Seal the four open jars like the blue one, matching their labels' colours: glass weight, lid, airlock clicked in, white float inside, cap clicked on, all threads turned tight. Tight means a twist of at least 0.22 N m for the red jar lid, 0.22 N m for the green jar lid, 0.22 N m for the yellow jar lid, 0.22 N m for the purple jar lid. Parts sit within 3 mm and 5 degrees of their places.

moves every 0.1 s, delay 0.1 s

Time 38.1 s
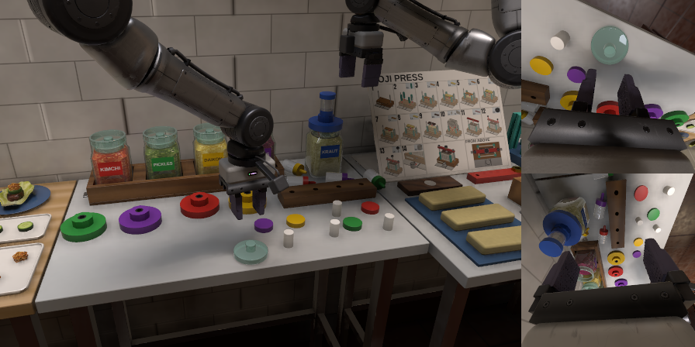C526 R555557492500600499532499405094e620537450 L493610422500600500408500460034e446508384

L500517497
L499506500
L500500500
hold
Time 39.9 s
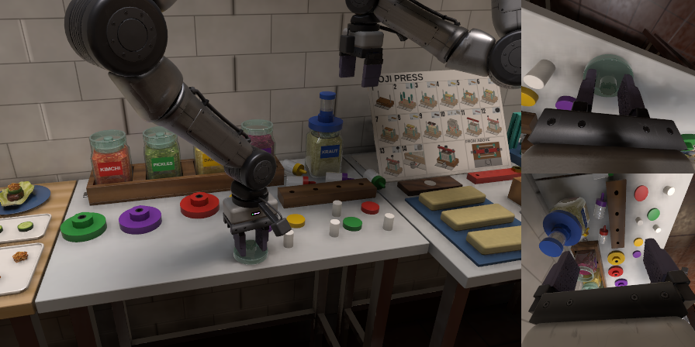C526 R555557492500600499532500405094e620537450 L494625421500600500408500460034e453517387

hold
hold
hold
hold
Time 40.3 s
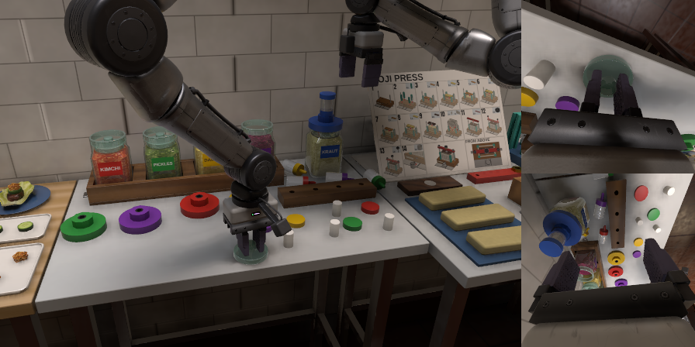C526 R555557492500600499532500405094e620537450 L494625421500600500408500460021e453517387

L500495500
L500488500
L499475506e487488499
L500459517e481484501
L500451531e480485505
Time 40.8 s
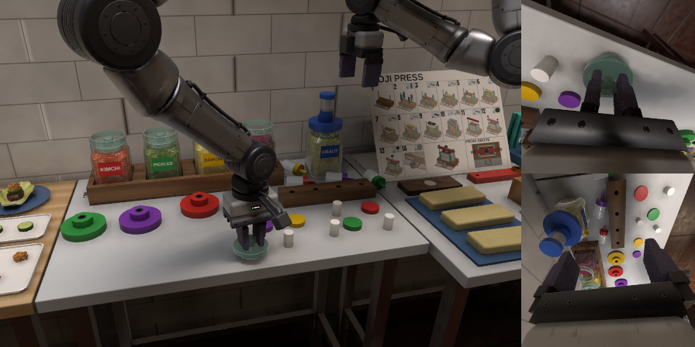C526 R556557492500600499532499405094e620537450 L494618422500600500408500460021e448512386

L501453542
L501458552
L501462557
L501467559
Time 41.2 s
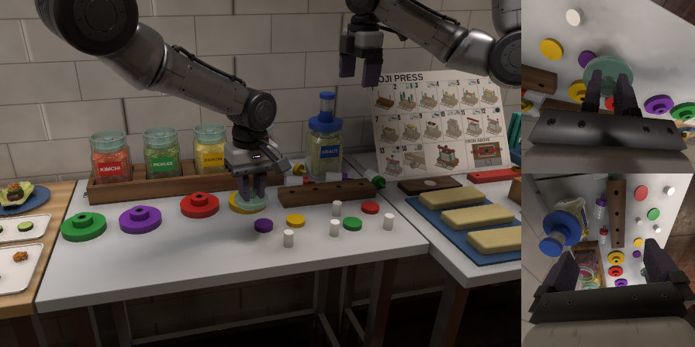C526 R555557492500600499532500405094e620537450 L494598441500600500408500460021e444512393

L502470560
L502473563e502520540
L501475564e503521545
L501478565e506520548
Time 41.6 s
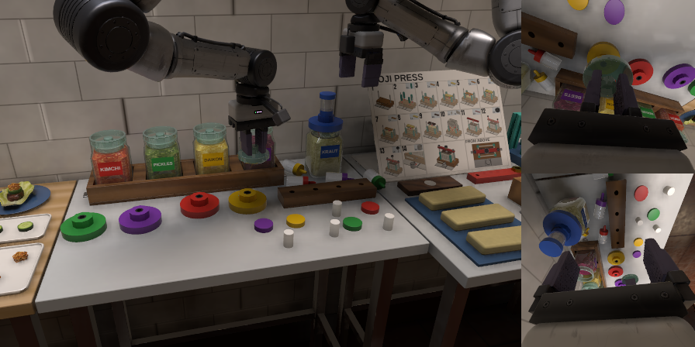C526 R555557492500600499532500405094e620537450 L495586467500600500408500460021e444520409

L502481565e509519551
L501486566e511516553
L501492567e513514555
L501501556
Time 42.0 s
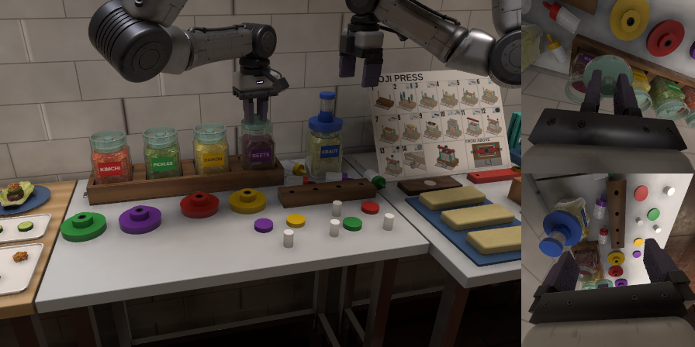C526 R555557492500600500532500405094e620537450 L495579494500600500408500460021e449527431

L501512539
L500515520
L500509507
hold
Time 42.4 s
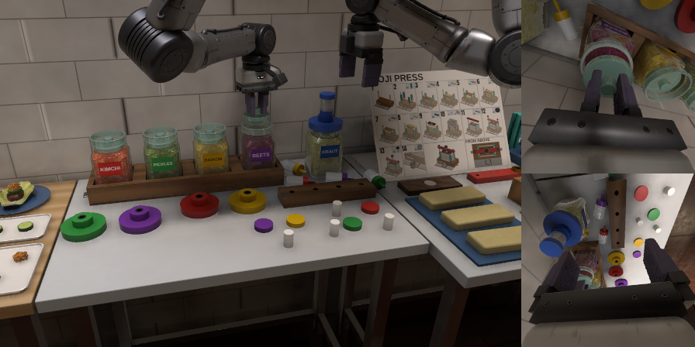C526 R555557492500600499532500405094e620537450 L496583509500600500408500460021e453529440

hold
hold
hold
L500509500
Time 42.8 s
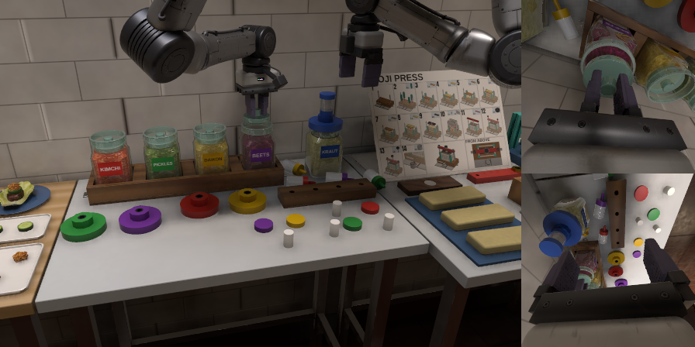C526 R555557492500600499532500405094e620537450 L496583509500600500408500460021e453529440

L500518499
L501522499
L500521499
L500516500
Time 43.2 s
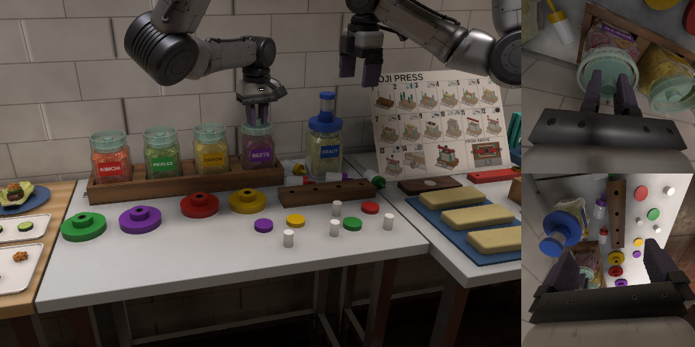C526 R555557492500600499532500405094e620537450 L496592509500600500408500460021e455531439

L500511500
L501505500
hold
hold
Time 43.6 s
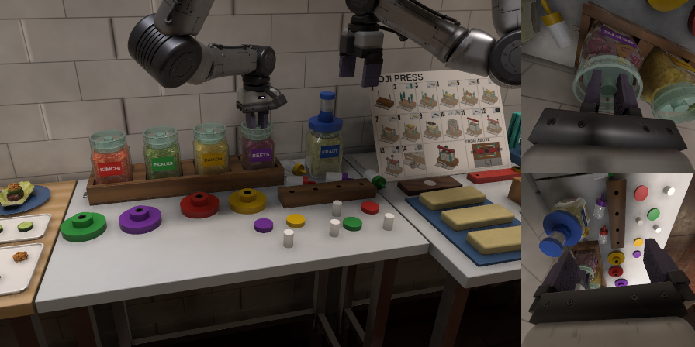C526 R555557492500600499532500405094e620537450 L496594509500600500408500460021e456531439

hold
L500501500500500500513
hold
hold
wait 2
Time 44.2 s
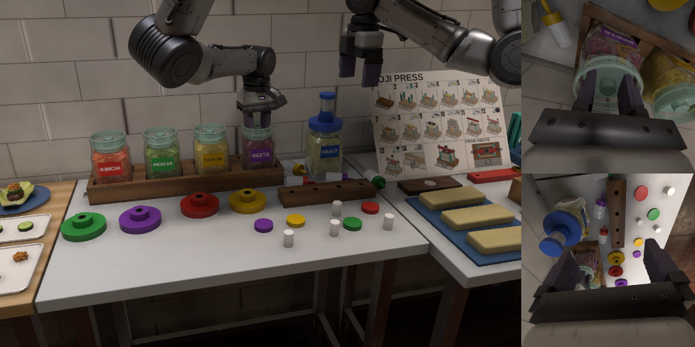C526 R555557492500600499532500405094e620537450 L496595509500600500408500460034e457531439

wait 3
L500486500
L497473497500499500500
L485471483500494500500
L473477467500487500500
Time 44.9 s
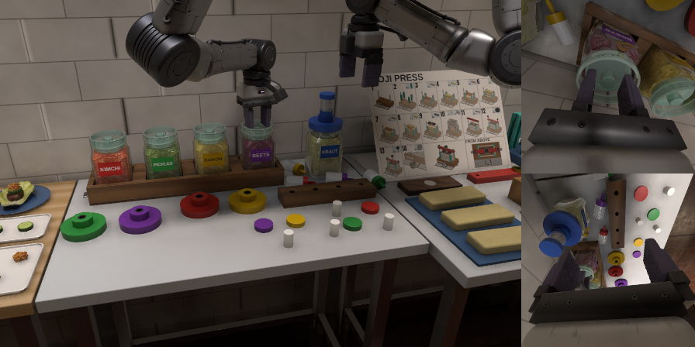C526 R555557492500600499532500405094e620537450 L495587508500600500409500459034e453529436

L464486454499482500500e474480452
L460495451499478500500e475476448
L459505451500476500500e480474446
L461513451500475500500e486475449
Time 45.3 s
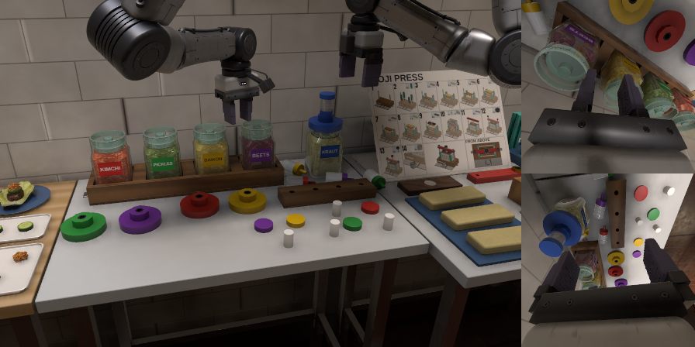C526 R555557492500600499532500405094e620537450 L480583490500600500424500435034e443520415

L464525454500474500500e492479457
L468536460500475500500
L476547469500477500500
L483553478500479500500
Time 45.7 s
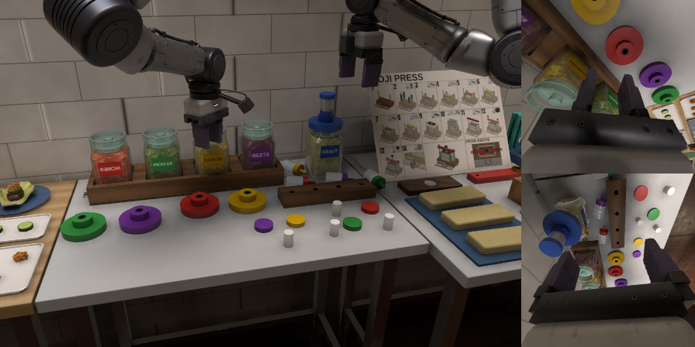C526 R555557492500600499532499405094e620537450 L465595471500600500452500412034e442515400

L491548488500484500500
L496535495500490501500
L499519499
L500506500500499500500
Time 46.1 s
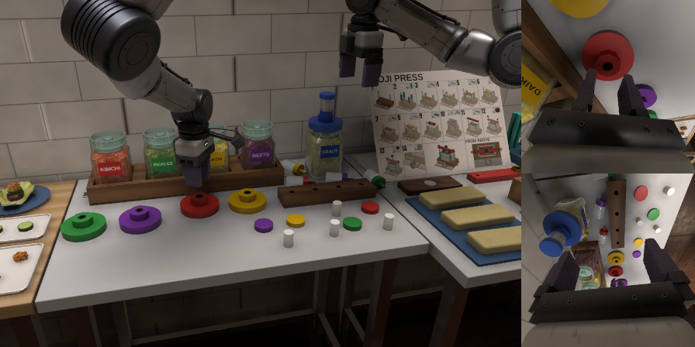C526 R555557492500600499532500405094e620537450 L462613467500600500471500404034e449521400

hold
hold
hold
hold
L500503500500500500521
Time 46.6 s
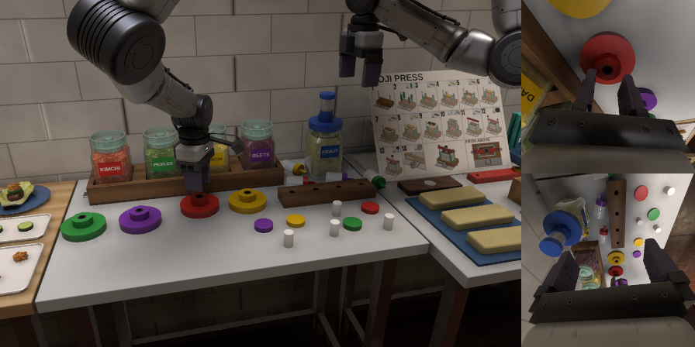C526 R555557492500600499532500405094e620537450 L462613467500600500471500404034e449521400

L500505500
L500506500
L500507501
L500507501
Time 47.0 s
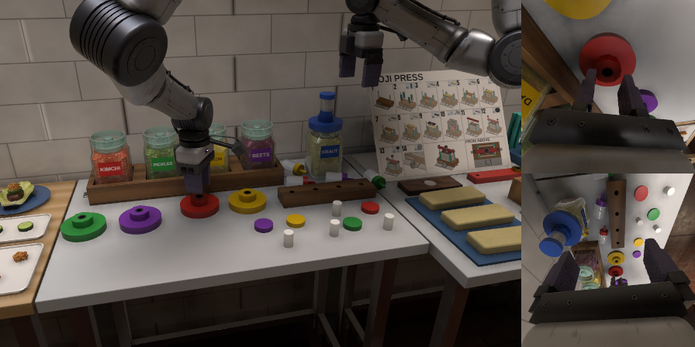C526 R555557492500600499532500405094e620537450 L462615467500600500471500404041e450522401

L501508500
L500512500
L500516500
L500515501
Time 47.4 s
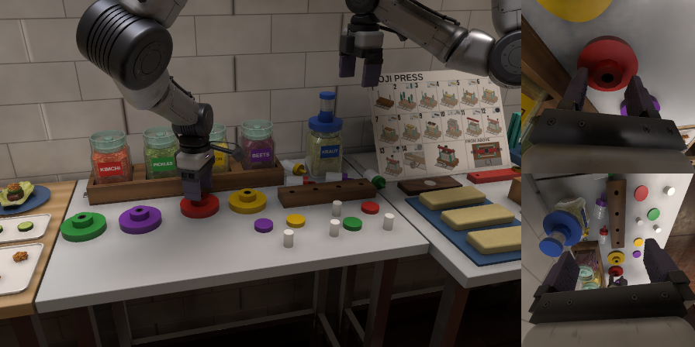C526 R555557492500600499532500405094e620537450 L462620467500600500471500404055e452524403

L501511500
L500505499
hold
L500500500
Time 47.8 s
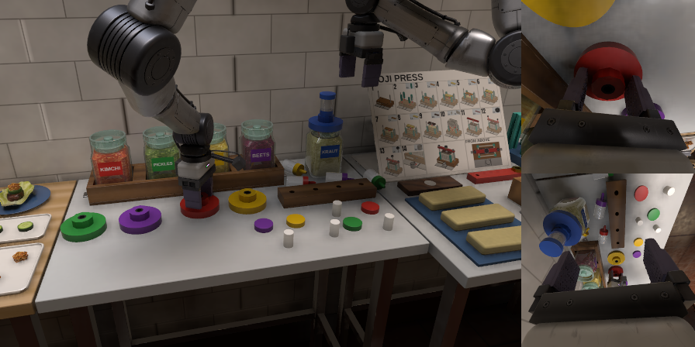C526 R555557492500600499532500405094e620537450 L462624467500600500471500404055e453525404

hold
L500500500500500500478
hold
hold
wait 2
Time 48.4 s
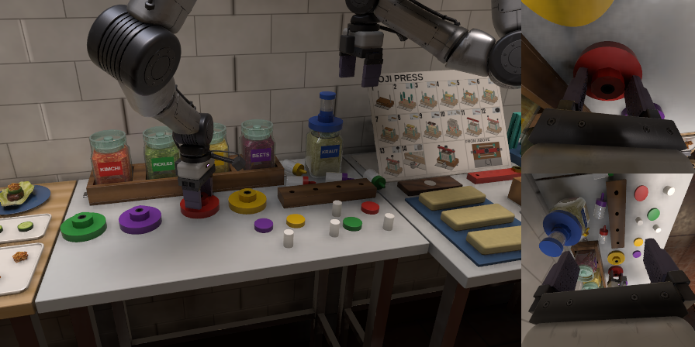C526 R555557492500600499532500405094e620537450 L462624467500600500471500404049e453525404

hold
hold
hold
L500499500
L500493500500500500504
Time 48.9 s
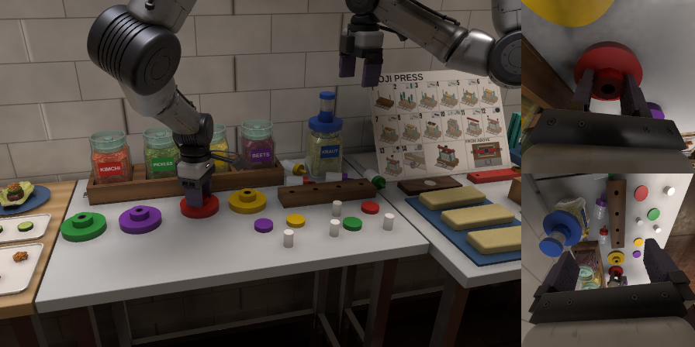C526 R555557492500600499532500405094e620537450 L462624467500600500471500404040e453525404

L499483500500499500500
L493467498500494501500e485483487
L486454496500488501500e479475482
L475450494501483501500
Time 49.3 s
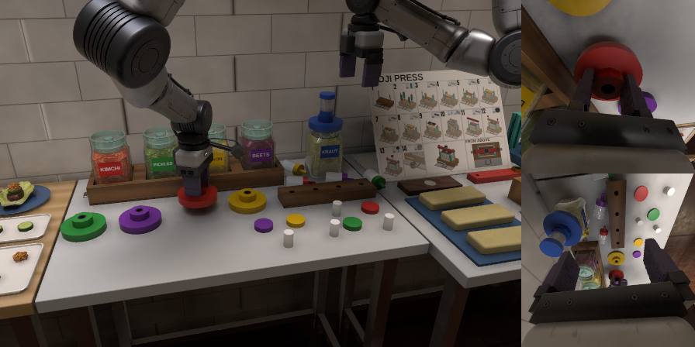C526 R555557492500600499532500405094e620537450 L459611466499600500480500402040e448519399

L466452492502480500500
L458456492502477500500
L453460494502475501500
L449465499502475501500
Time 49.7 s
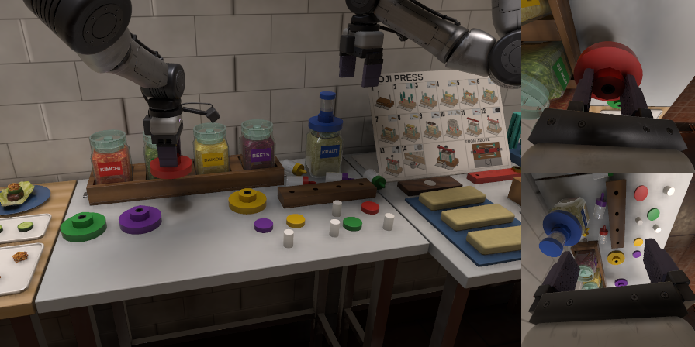C526 R555557492500600499532500405094e620537450 L443592463498600503512503401040e439505391

L447469504502475501500
L445475511502475500500
L446480519502475500500e490496513
L451487531502477500500
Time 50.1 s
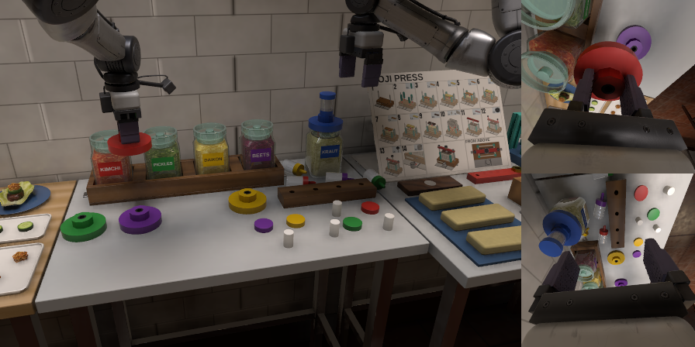C526 R555557492500600499532500405094e620537450 L420581467497600505547506412040e433499393

L458493540502480501500
L470501544502484501500
L481505539502488501500
L492509524502494501500
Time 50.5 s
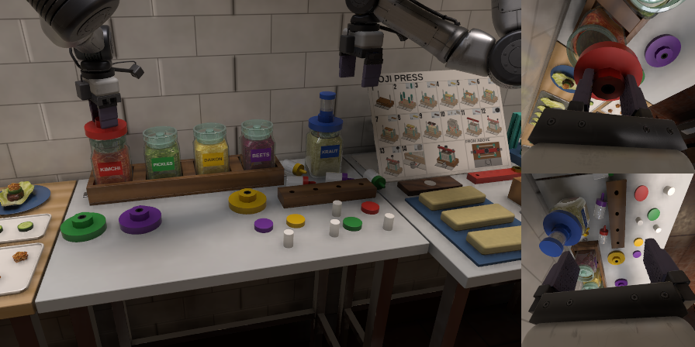C526 R555557492500600500532500405094e620537450 L406580484495600506568508427040e434509408

L498511508501498502500
L501511500
L500508500
L498504502
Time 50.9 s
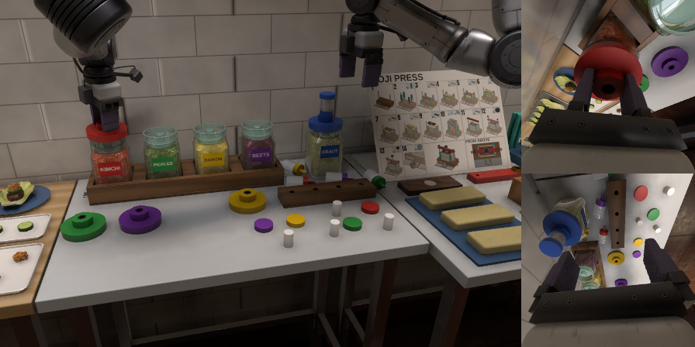C526 R555557492500600499532500405094e620537450 L405584486493599507569510428040e436512411

L497502503499500498500
L498502503496500495500
L498503502493500494500
L499505500495500496500
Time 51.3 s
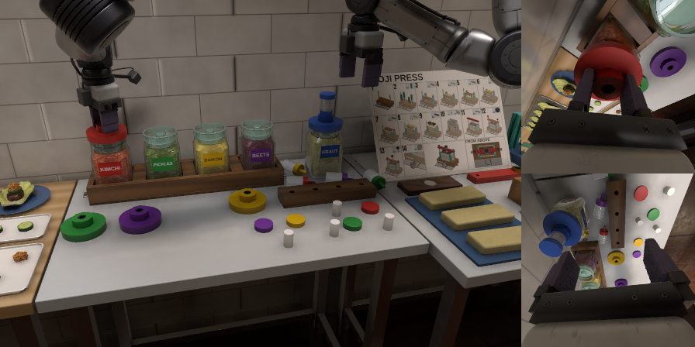C526 R555557492500600499532500405094e620537450 L405585487499600502569502428040e435513415

L500506499
hold
hold
L500503499500519500500
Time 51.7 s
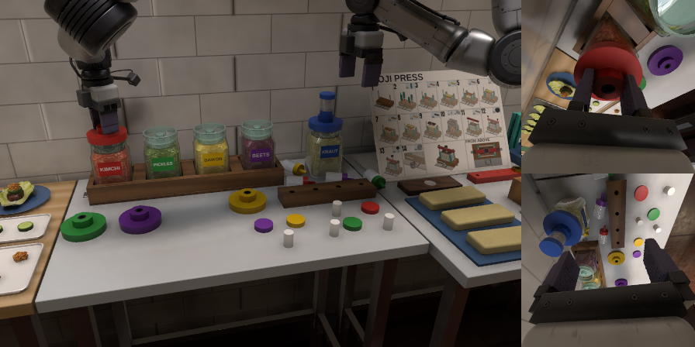C526 R555557492500600499532500405094e620537450 L405586487500600500569500428040e436513416

L500503499500538500500
L500503499500551500500
L500503499500556500500
L500503499500558500500e490488503
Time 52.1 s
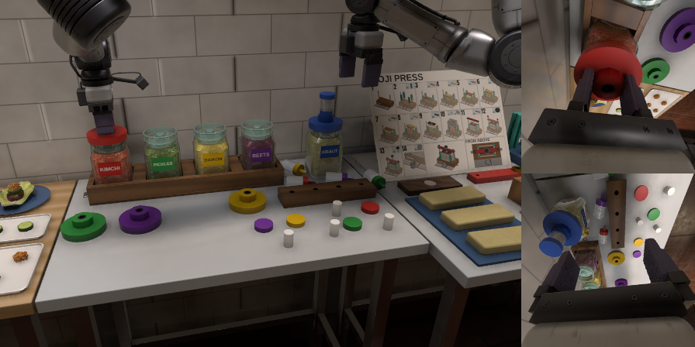C526 R555557492500600499532500405094e620537450 L405586487501600500510500401040e433510417

L500503499500558500500
L500503499500559500500
L500503499500559500500
L500503499500559500500
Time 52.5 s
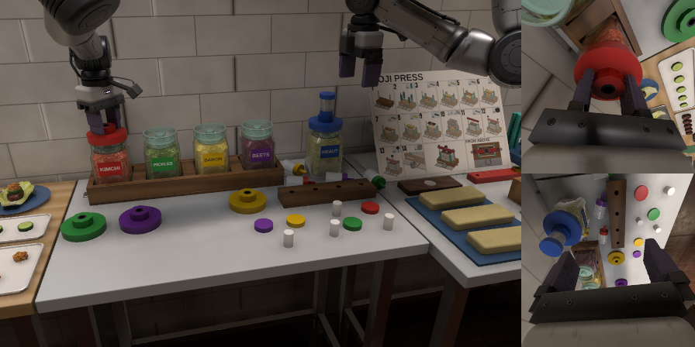C526 R555557492500600499532500405094e620537450 L405586487501600500432500426040e429505418

L500502499500558500500
L500502499500558500500
L500502499500559500500
L500502499500559500500
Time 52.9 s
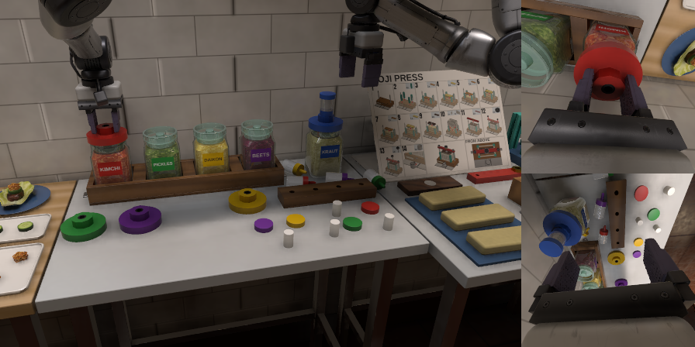C526 R555557492500600499532500405094e620537450 L405586487500600499400500502040e427502419

L500502499500559500500
L500502499500559500500
L500502499500558500500
L500502499500558500500
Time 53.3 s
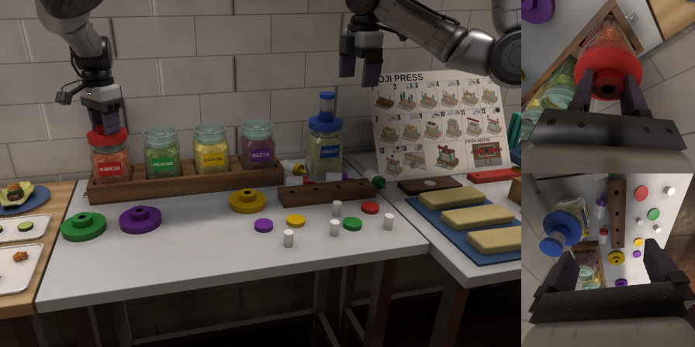C526 R555557492500600499532500405094e620537450 L405587487500600499435500576040e425500420

L500502499500559500500
L500502499500559500500
L500502499500559500500
L500502499500558500500e495492503
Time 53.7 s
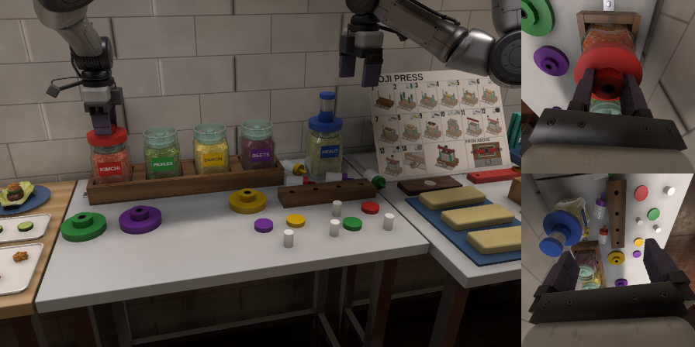C526 R555557492500600499532500405094e620537450 L405587487499600500514500599040e424497421

L500502499500554500500
L500502499500535500500
L500501499500514500500
hold
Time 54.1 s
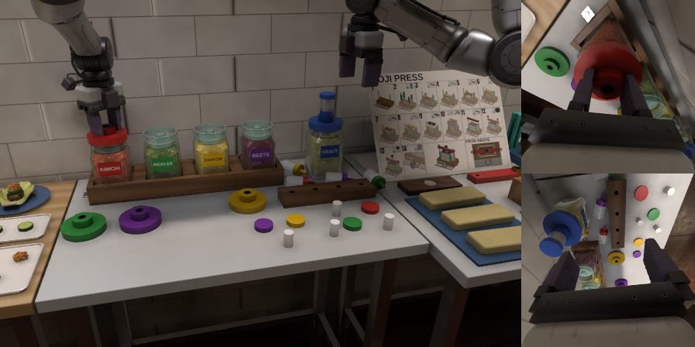C526 R555557492500600499532500405094e620537450 L405587487499600500561500579040e422495422

hold
L500502499500500500514
hold
hold
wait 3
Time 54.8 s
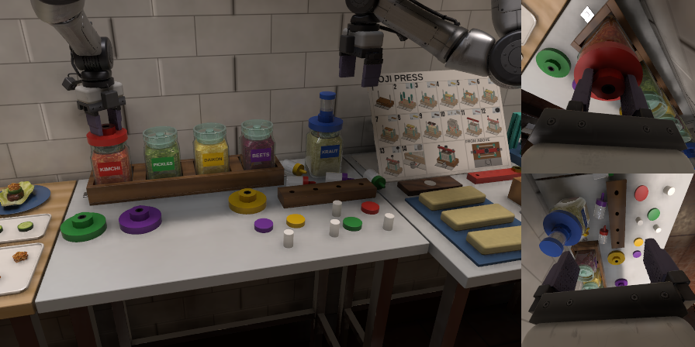C526 R555557492500600499532500405094e620537450 L405587487499600500561501579050e422496422

L500499501500498500500
L500499501500483500500
L500500501500465500500
L500500500500453500500
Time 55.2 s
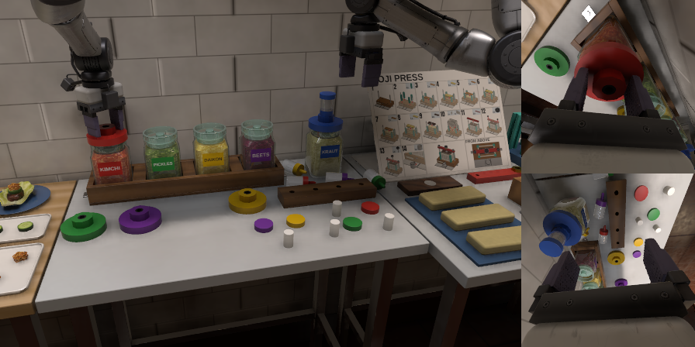C526 R555557492500600499532500405094e620537450 L405587487499600500547500588054e423496421

L500500499500448500500
L500500499500446500500
L500500500500445500500
L500500500500445500500
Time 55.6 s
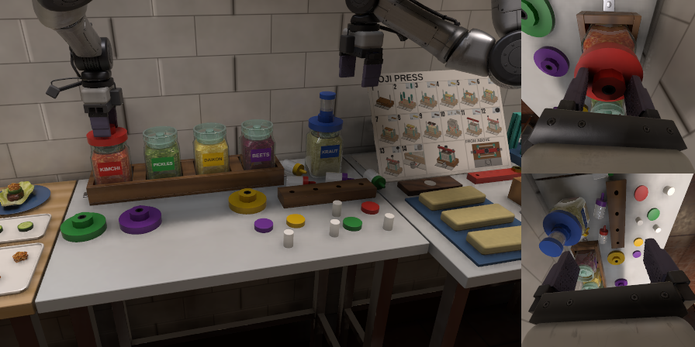C526 R555557492500600499532500405094e620537450 L405587487500600500474500596054e424499420

L500500500500445500500
L500501500500444500500
L500501500500444500500
L500500500500445500500e503504499
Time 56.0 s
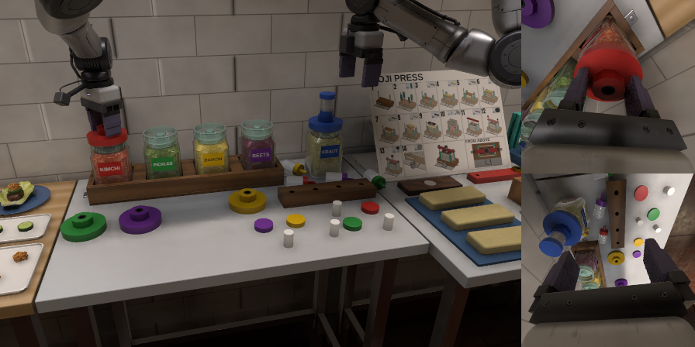C526 R555557492500600499532500405094e620537450 L405587487500600500412500547054e426501419

L500500500500445500500
L500500500500445500500
L501500500500445500500
L500500500500445500500
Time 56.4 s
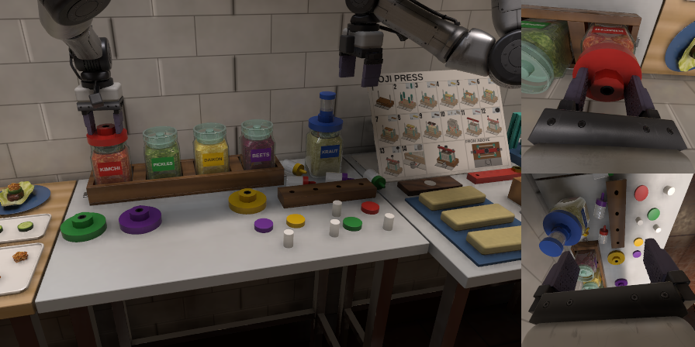C526 R555557492500600499532500405094e620537450 L405587487500600500405500469054e428504418

L500500500500449500500
L500500500500467500500
L500500500
hold
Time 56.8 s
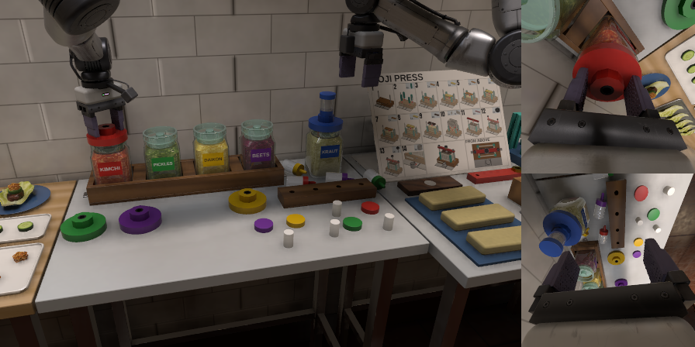C526 R555557492500600499532500405094e620537450 L405587487500600500438500421054e430506418

hold
L500500500500500500479
hold
hold
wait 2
